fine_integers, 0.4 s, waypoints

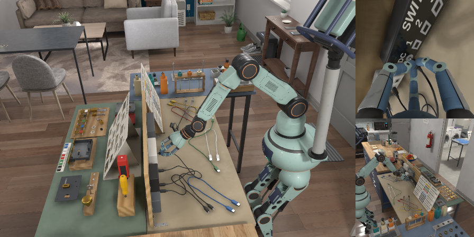R 666 48 940, 74 -5 -67, -67 4 -74, 4, tips 0 -5 144, 11 4 146, -13 4 146. Base. Camera 706 1237 1965, -9 -82 -57, -99 12 -2
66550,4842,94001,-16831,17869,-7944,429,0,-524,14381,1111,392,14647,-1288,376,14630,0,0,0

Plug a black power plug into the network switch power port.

66890,4970,94151,-16829,17862,-7953,0,0,-308,14273,-94,14,14045,71,-25,13937,-18,0,1
